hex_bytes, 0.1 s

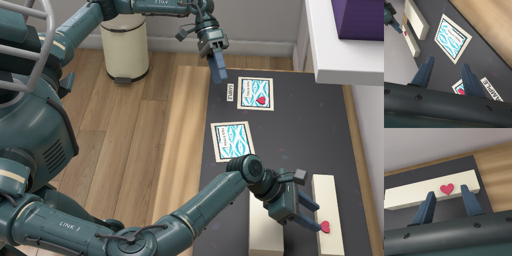R 261 958 717, 76 64 -8, -10 -1 -100, 46. L 70 912 1153, 25 65 -72, -22 76 61, 50. Base. Camera 1898, -1 69 72, 100 1 0

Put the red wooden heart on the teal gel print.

8147ED87B8148037EE9448008008008008008008C4800800800
